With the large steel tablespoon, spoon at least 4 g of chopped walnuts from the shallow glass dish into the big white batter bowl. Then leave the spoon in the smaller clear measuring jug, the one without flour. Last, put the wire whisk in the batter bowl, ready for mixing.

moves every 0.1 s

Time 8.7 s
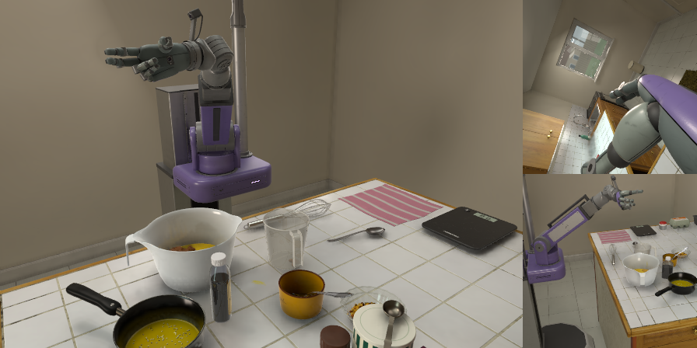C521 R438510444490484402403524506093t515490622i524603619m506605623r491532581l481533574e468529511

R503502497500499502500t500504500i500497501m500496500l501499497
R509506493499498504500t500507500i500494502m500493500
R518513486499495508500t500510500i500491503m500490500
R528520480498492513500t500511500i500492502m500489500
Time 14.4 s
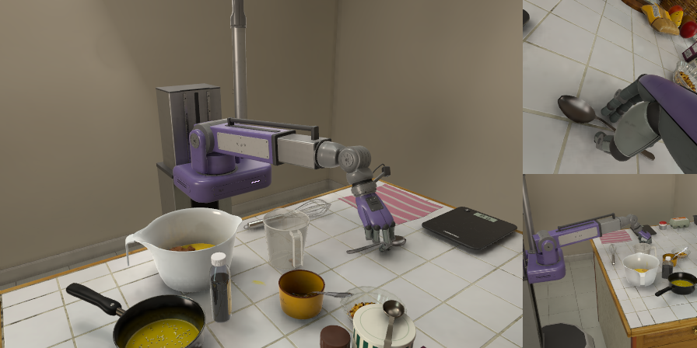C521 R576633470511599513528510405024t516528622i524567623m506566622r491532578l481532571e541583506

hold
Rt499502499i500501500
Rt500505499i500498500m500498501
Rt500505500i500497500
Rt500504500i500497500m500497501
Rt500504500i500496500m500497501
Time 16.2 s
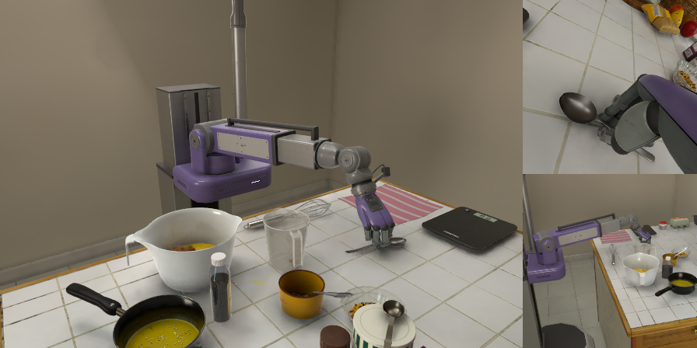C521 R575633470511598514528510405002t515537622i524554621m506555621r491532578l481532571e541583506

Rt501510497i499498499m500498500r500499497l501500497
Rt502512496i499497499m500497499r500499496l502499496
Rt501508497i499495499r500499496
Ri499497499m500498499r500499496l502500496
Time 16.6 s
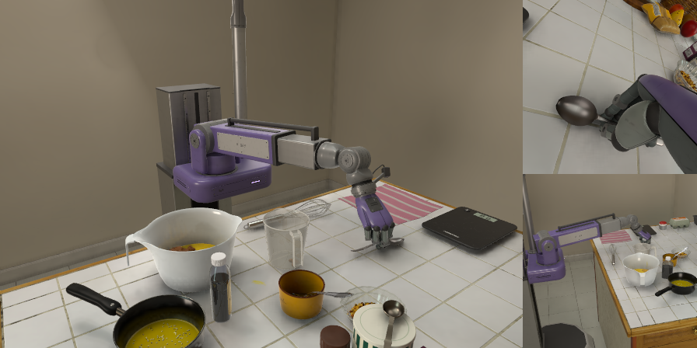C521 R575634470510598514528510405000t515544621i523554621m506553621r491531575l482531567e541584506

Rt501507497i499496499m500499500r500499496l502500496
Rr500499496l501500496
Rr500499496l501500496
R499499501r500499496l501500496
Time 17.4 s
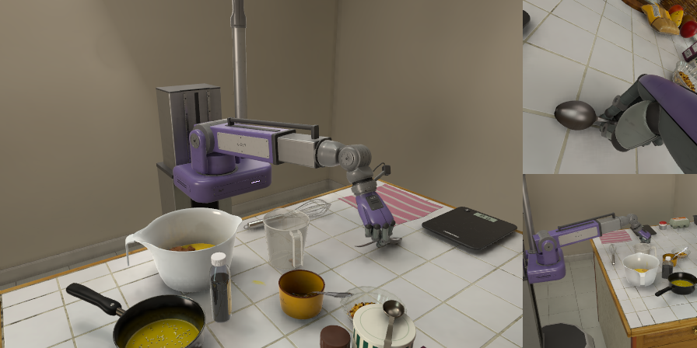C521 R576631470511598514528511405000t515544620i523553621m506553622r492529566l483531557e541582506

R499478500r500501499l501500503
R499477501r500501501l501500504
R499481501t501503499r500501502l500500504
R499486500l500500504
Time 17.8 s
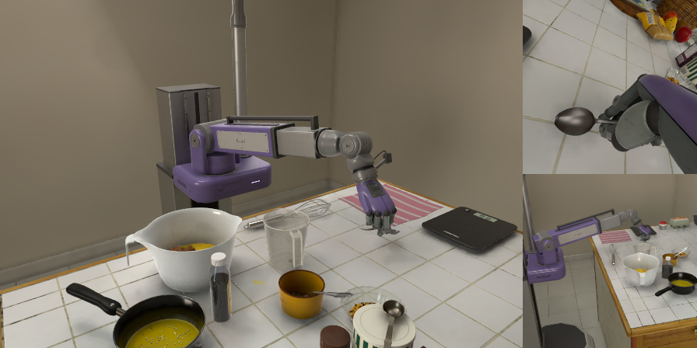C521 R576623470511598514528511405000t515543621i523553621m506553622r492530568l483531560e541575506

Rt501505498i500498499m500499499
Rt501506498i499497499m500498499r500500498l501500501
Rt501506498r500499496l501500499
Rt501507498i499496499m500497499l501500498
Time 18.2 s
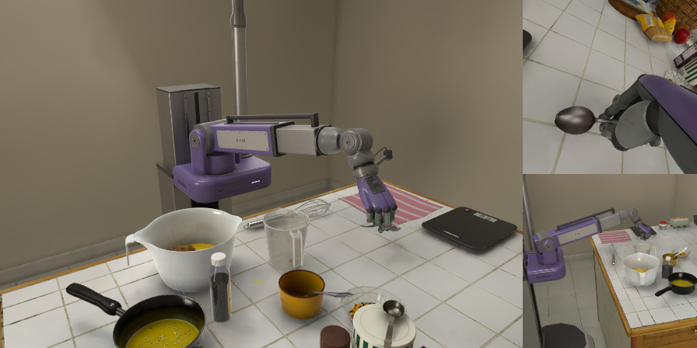C521 R576621470511598514528511405000t515544621i523553621m506553622r492530569l483531561e541573506

Rt501508497r500500496l501500498
Rr500500496l501500498
R498498500i499495498m499497498
Rl500500499
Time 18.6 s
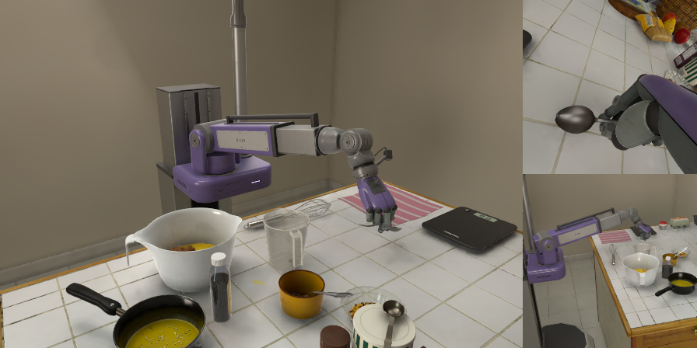C521 R576621470511598514528511405000t515544621i524553621m506552622r492529565l483531557e541573506

hold
R498499501m500497499r499500498
hold
hold
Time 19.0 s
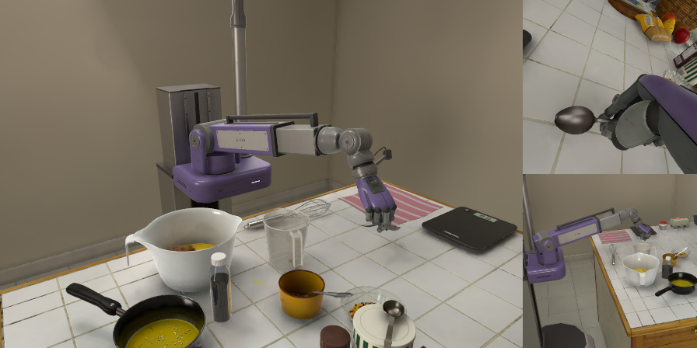C521 R575621470511598514528511405000t515545621i524553620m506552622r492529564l483531557e541573506

R492495500500502500500
R483490500500505500500
R469482501500509500500
R458476502501512500500
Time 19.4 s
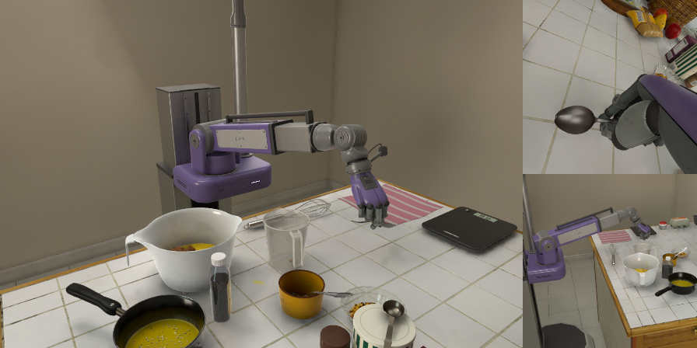C521 R569618470511598513522511403000t515545621i524553620m506552622r492529564l483531557e536570507

R450473503501515500500t501507497i499496499
R448473503501516500500t501508497
R445473503501516501500
R444475503501516501500
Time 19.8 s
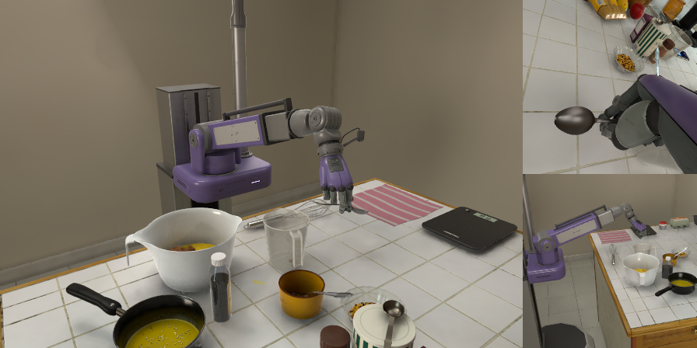C521 R548607471515598512500512401000t515545621i524553621m506552622r492529564l483531557e522561511

R443476502501516500500i499495498
R442478502502516500500
R442479501502516501500
R441481500502516501500
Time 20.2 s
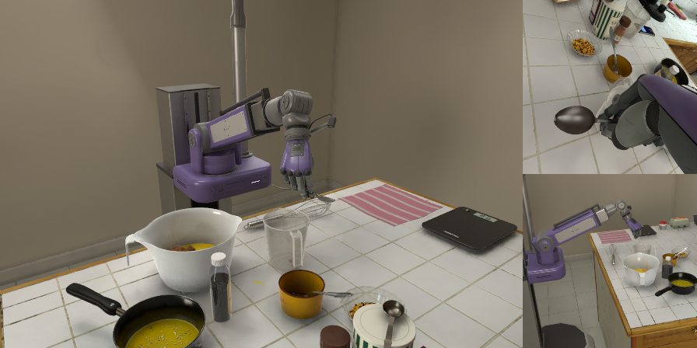C521 R524597471518598510477514404000t515545621i524552620m506552622r492529564l483531557e506554514

R441484499502516501500
R441485498502516500500
R442487497502516500500
R441488497502516500500
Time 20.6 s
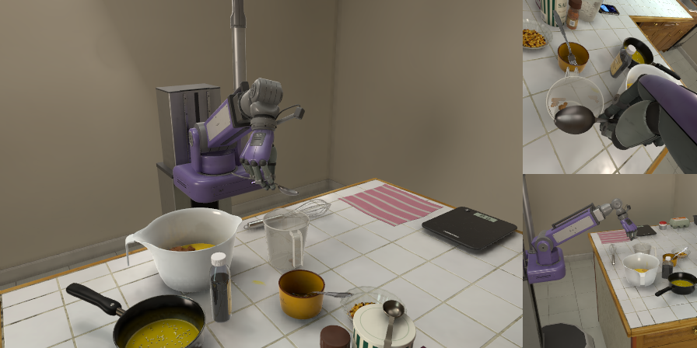C521 R500591470520598508456517412000t515545621i524552620m506552622r492529564l483531557e490549513

R440489497502516500500
R440491497502516500500
R440493497502516500500
R439494497502516500500
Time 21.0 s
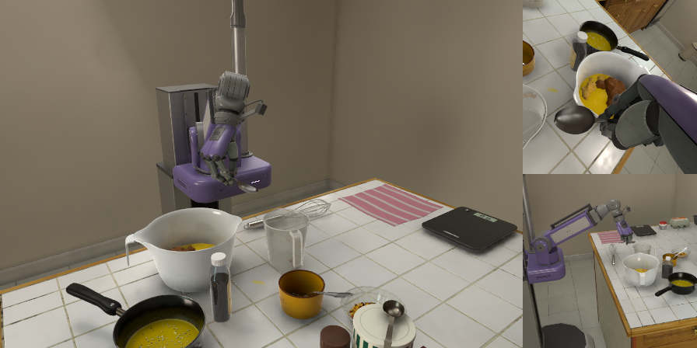C521 R475588469523597506437520425000t515545621i524552620m506552622r492529564l483531557e473546511

R440495498501515500500
R440497499500515500500
R440500500500516500500
R441503501500516500500
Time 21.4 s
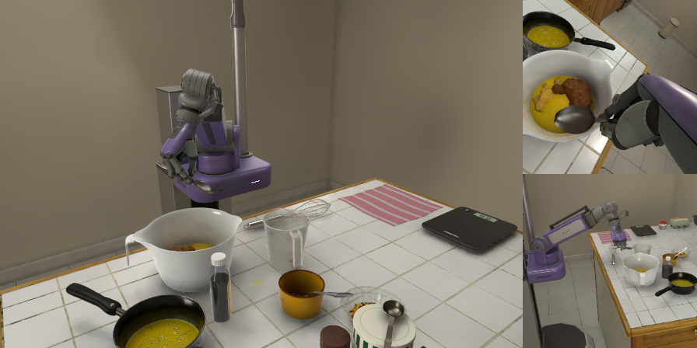C521 R451586468526597501422521441000t515545621i524552620m506552622r492529564l483531557e457545509

R442506501499516500500
R443509500498516500500
R443515498498516500500
R444521495498517501500
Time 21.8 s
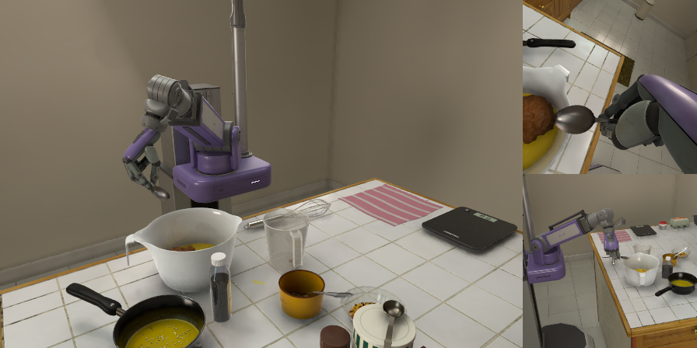C521 R430590468526596495412522457000t515545621i524552620m506552622r492529564l483531557e440548507

R448530489497518502500
R453537484497518502500
R460542479498517502500
R467544475498515502500
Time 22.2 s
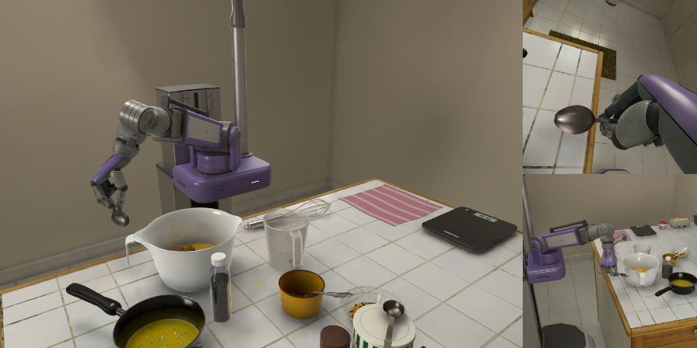C521 R407605461523596485404520482000t515545621i524552620m506552622r492529564l483531557e428560500

R476542477498512503500
R484538482498509502500
R491532489499506501500
R496528494
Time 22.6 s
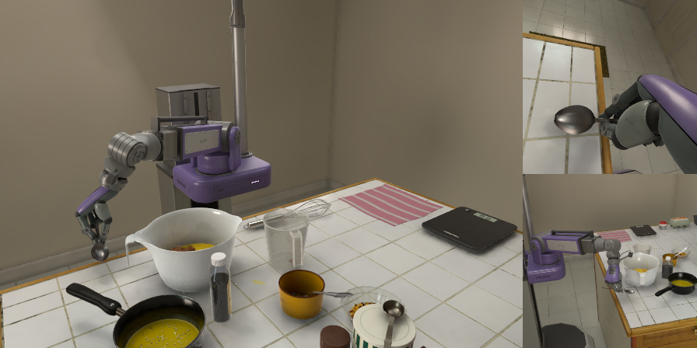C521 R399621453518596480402518495000t515545621i524552620m506552622r492529564l483531557e424573492

R499522499
R500517500
R500514500
R500512500t501505498i499497499m500498499
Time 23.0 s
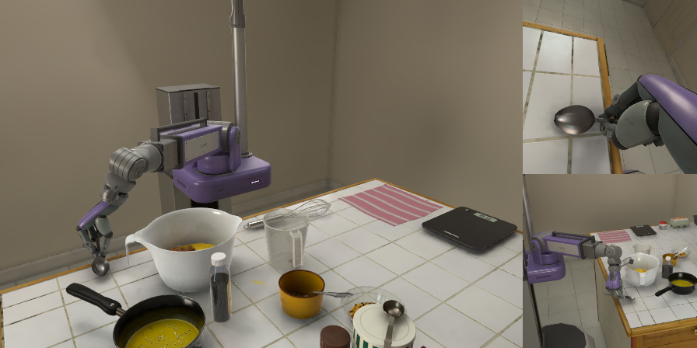C521 R399630452518596480402518496000t515545621i524552620m506552622r492529564l483531557e424580491

R501508501t500502499i499498500m500499500r500501500l501500503
R501504501r500501502l501500504
R500502500r500500503l501500505
Rr500500503
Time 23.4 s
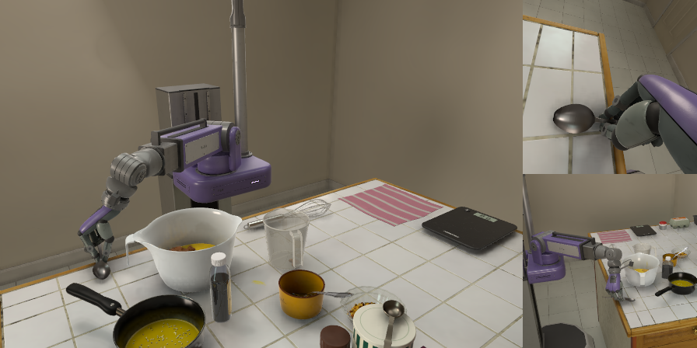C521 R399632452518596480402517496000t515544621i524553621m506553622r492529567l483531560e424582491

Rl501501503
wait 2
Rr499500500l500500502
hold
R501499501
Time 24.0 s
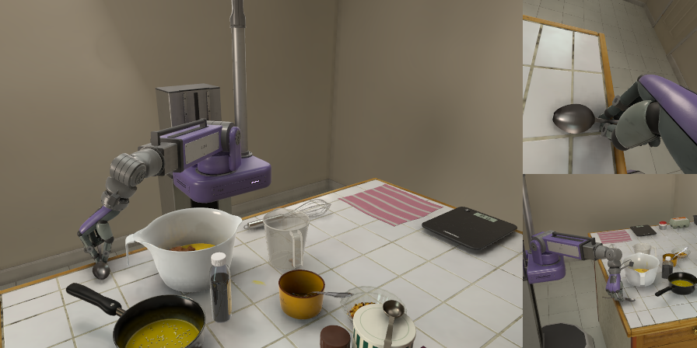C521 R399632452518596480402518496000t515544621i524552621m506552622r492530570l482531563e424582491

R502499501
hold
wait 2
Rt500501500i499500500m501500500r500501503l501500503
Rt500498500i500501500m500501500r500500505l500500504
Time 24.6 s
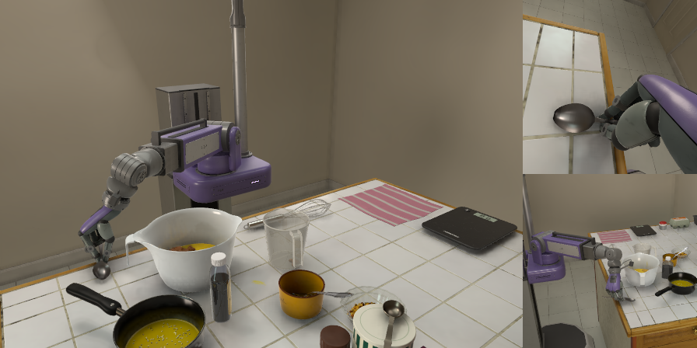C521 R400632452518596480402518496000t515543621i523553621m506552622r492530571l482531563e425582491

Rt500495500i500504501m500504500r500500505l500500504
Rt500492500i500507501m500507500r500501503l500500504
Rt500490500i500509502m500510500r500501502l500501502
Rt500489500i500510501m500510500r500501502l500501502
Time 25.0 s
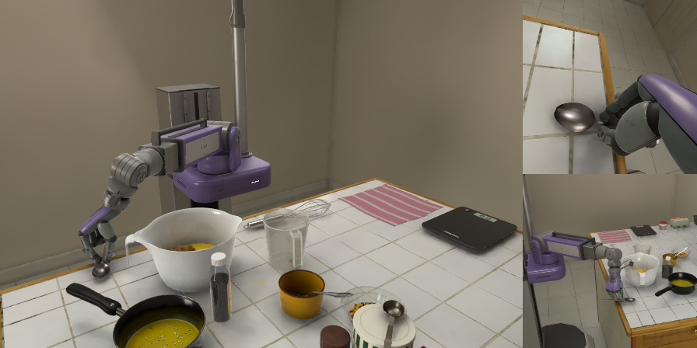C521 R400632452518596480402518496010t515535622i523560622m506560623r492531577l482531568e425582491

Rt500493500l500501502
Rl500501502
hold
hold
Rm500501501
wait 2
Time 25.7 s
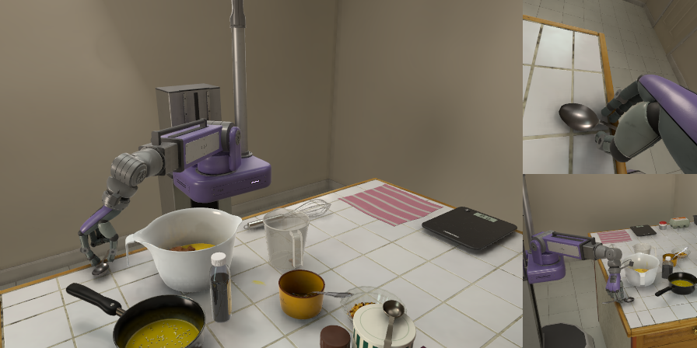C521 R399632453518596480402517496023t515528622i523567623m506566623r492531578l482532570e425582491

R499495501m500502500
R498490502
R497484504500499499500m500501500
R495481506500498497500m500499500
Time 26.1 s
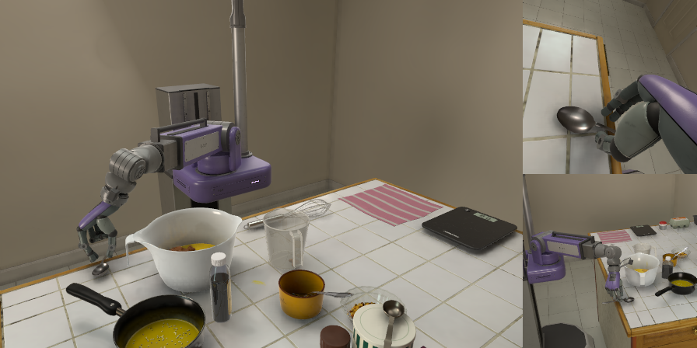C521 R399629453519596480402518495024t515528622i523567623m506568623r492531578l482532570e424579492

R491488510501494491500
R488497512501490485500
R485504514501487481500
R484507515501485480500
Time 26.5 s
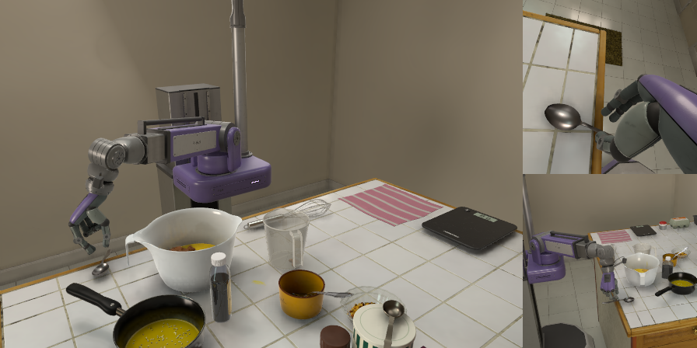C521 R395626458539591485408536484023t515528622i523567623m506567623r492531578l482532570e410575496

R484508515502485479500
R485509514502485479500
R485509513501485478500
R487510512501485479500
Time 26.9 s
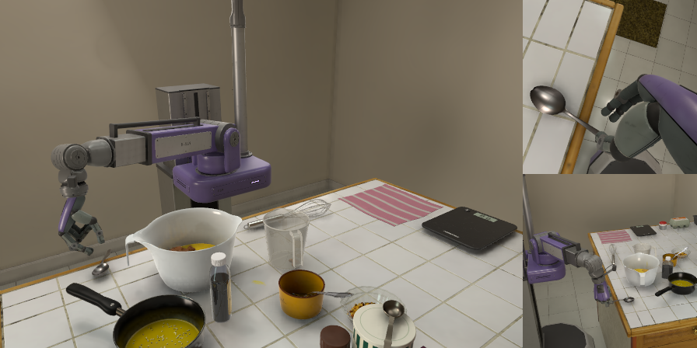C521 R389630464566575498429562466023t515528622i523567623m506567623r492531578l482532570e389579499

R493514509502485479500
R499517505502486479500
R502515502502489483500
R502511501501492488500
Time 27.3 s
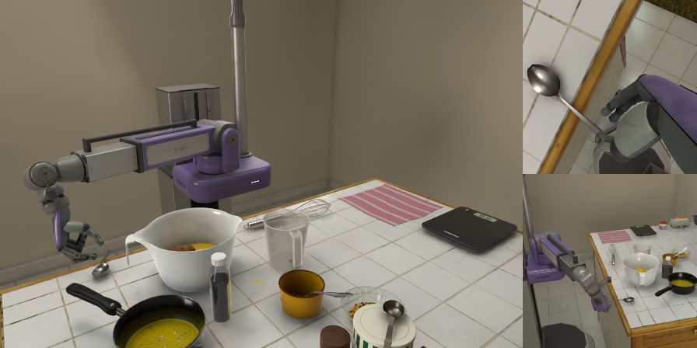C521 R388635467584552515458580457023t515528622i523567623m506567623r492531578l482532570e373589495

R502506500
R501502500500498499500
hold
R501499500500500500500
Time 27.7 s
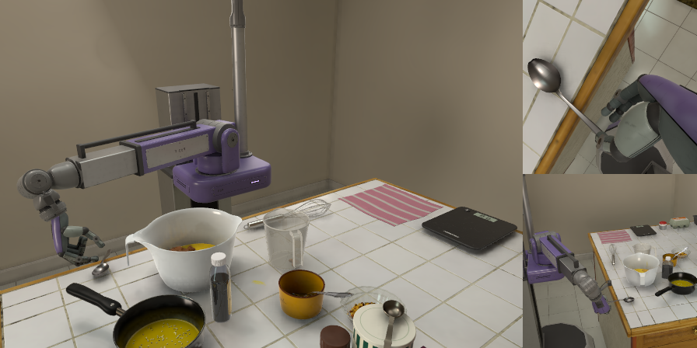C521 R389637468586548519464582455023t515528622i523567623m506567623r492531578l482532570e370591493

hold
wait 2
R502501501501500497500
R503503502502499494500
R505505503503498490500
